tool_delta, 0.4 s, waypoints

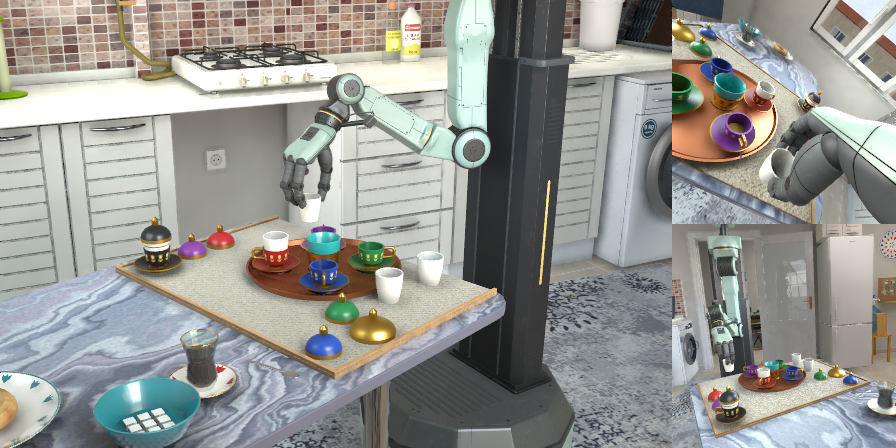R -61 569 1809, -1 100 -1, -75 -1 -66, 44, tips 19 24 149, 31 87 150, 8 87 150, -13 50 68. Base. Camera 671, 0 33 94, 100 0 0

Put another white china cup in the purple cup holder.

R549523470500500500486t501511498i500493499m500496499r500501500 B500500500
